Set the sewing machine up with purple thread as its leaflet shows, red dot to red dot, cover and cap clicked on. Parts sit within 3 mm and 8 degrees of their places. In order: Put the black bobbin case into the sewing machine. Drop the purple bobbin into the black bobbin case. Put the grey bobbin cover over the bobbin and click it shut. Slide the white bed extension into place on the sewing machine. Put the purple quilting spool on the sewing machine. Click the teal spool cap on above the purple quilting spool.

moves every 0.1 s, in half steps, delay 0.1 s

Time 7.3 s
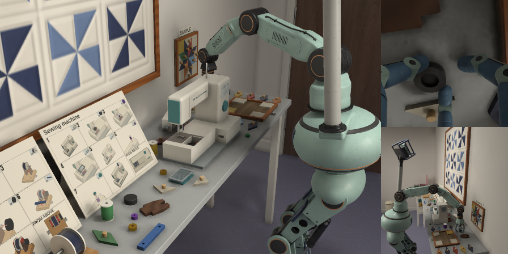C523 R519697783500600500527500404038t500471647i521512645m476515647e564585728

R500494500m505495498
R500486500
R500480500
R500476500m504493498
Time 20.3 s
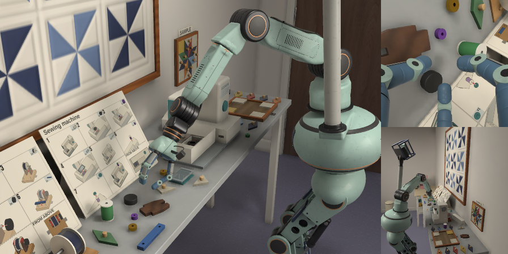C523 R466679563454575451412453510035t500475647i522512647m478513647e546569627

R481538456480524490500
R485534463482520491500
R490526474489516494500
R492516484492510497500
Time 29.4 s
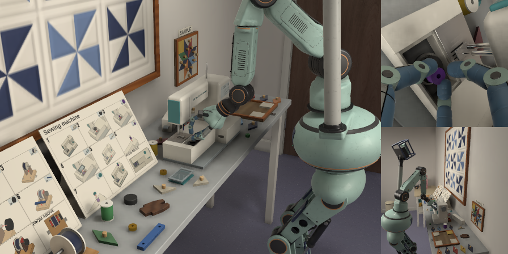C523 R502676650434571523497467594017t500482647i511506644m484509647e556546647

R493516503
R496512502
R498508501
hold
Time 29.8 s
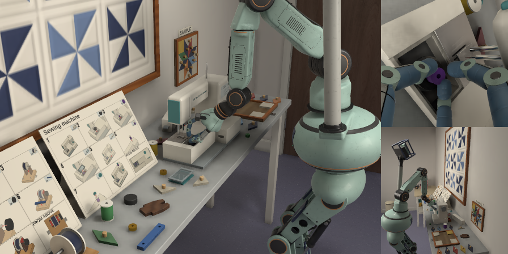C523 R500679651434571523497467594017t500482647i511506644m484509647e553549648

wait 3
R502500499
R502500499501498502500
hold
R500502500
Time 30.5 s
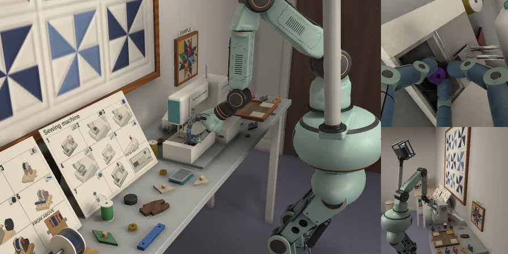C523 R500680651433571522496467594017t500482647i511506644m484509647e553549648

R500504500
R500504500
R500504500
hold
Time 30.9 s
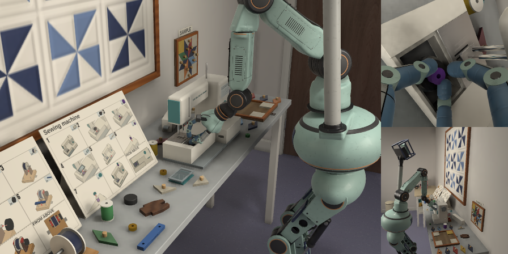C523 R501680651433571522496467594017t500482647i511506644m484509647e552550647

R500502500
hold
hold
R500500500
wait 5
Rt500502499m501498499
Rt500501500m501500500
Rt500498500i502501500m498501500
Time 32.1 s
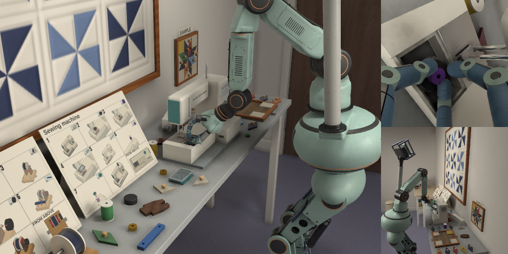C523 R501681651433571522496467594017t500482647i511506644m484509647e552550647

Rt500496500i503502500m497501500
hold
hold
hold
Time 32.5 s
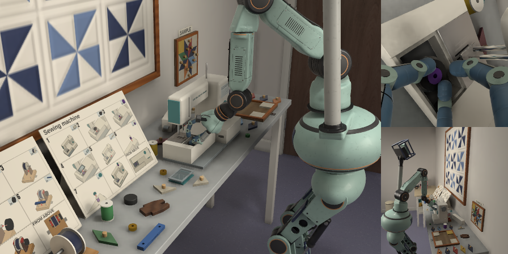C523 R500680651433571522496467594022t500480646i513508644m482511647e552550647

R502498499m498500500
R505492497t500498501
R513484494t500499500m498500500
R519478489i502501500
R525476486t500501500i503502501m501500500
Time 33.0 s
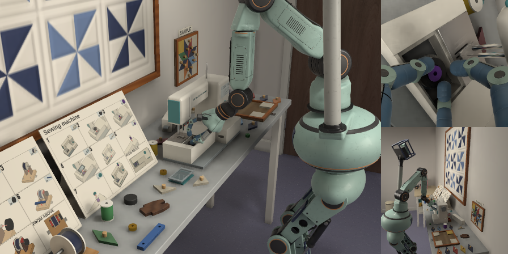C523 R502679651433571522496467594024t500478647i514508644m481511647e554548647

R525478488i504502502m501500500
R520484491
R513490494i502501501
hold
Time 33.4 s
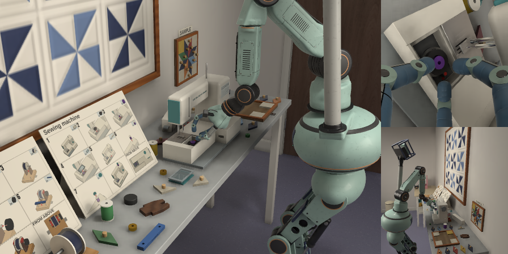C523 R507674648433571522496467594026t500479647i517510646m481511647e558544645

hold
R500500500
hold
R501498497497500499500
R498498492495500498500
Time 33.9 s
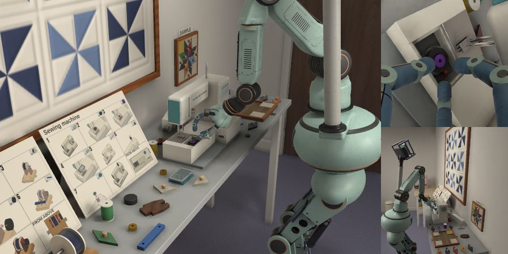C523 R508673648433571522496467594027t500479647i518510646m481511647e559543645

R499494485490500498500
R499488474483498497500
R500484462475496494500
R500482453469496490500
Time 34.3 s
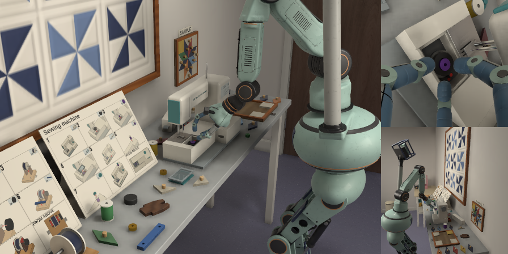C523 R508672644434573516495474596027t500479647i518511646m481511647e561541646

R501482446466494485500
R500484443467494482500
R494488439470494479500t500488500i511506500m490506500
R488496437475494474500t500476500i521512500m480512500
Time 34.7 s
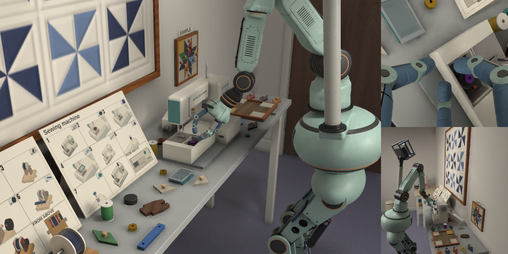C523 R508669632441581496490498600027t500479647i518511646m481511647e567535649

R479506441482494471500t500467500i529517500m471517500
R469514448487496468500t500467500i530517500m470517500
R466518456493498470500
R469520471500500476500
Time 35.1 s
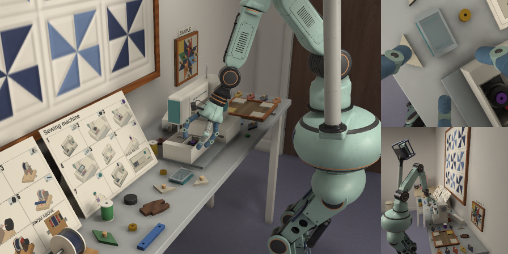C523 R504670619460590482488514598091t500445647i546526647m454527648e565537649

R474518477506502480500t500497499
R475522479509502481500
R467536480514504478500
R460544486521504479500
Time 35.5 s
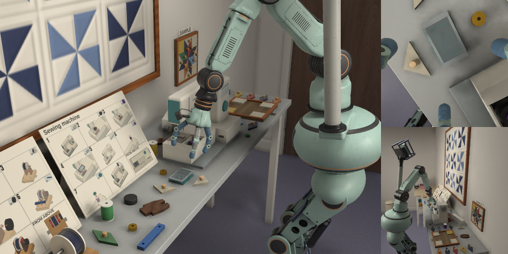C523 R499675614476596485492513599115t500435647i556532647m443533647e558544645

R460544490525504486500
R466536494523506493500
R476524496516504497500
R486514498511502499500
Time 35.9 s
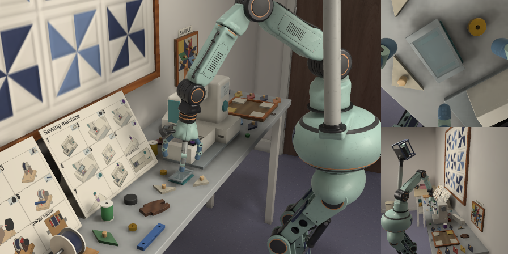C523 R491684612487599502496497600115t500434646i556532647m443533647e550557637

R493506499
hold
hold
R500502500
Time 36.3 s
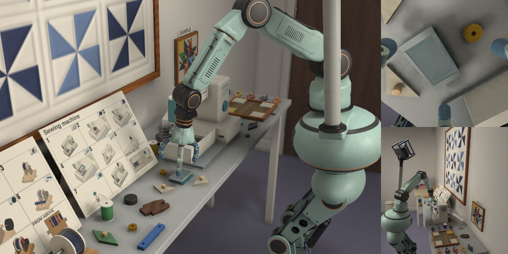C523 R489686612488599507497493600115t500434646i556532647m443533647e548560635

R498512501
R497522499498500501500
R496534500
R495540503497500499500
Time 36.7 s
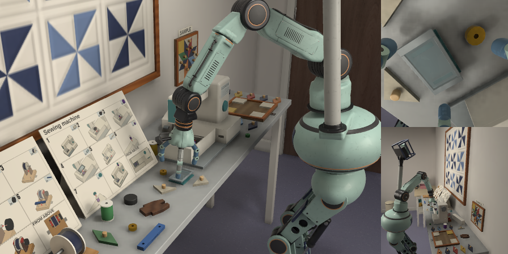C523 R488689612487599506497493600115t500434646i556532647m443533647e547562635

R496532502
R498516501
R500506500
R500502500
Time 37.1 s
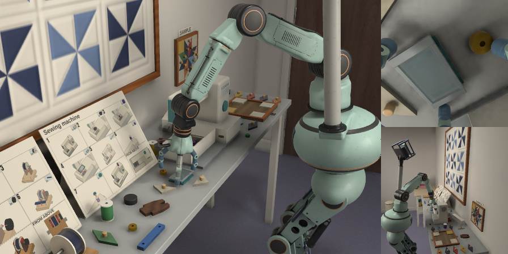C523 R488695612488599505497494600115t500434646i556532647m443533647e545566635

hold
Rt500508500i489494500m509495499
hold
Ri496498500m509495500
Rt500498500i499500500m501499500
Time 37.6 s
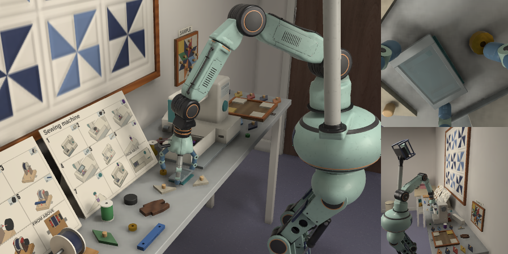C523 R488695612488599505497494600101t500439646i548528647m449531646e544567634

Rt500502501i496498500m505495501
Rt500507501i491494500m509492501
Rt500511500i489493499m511491500
Rm509492500
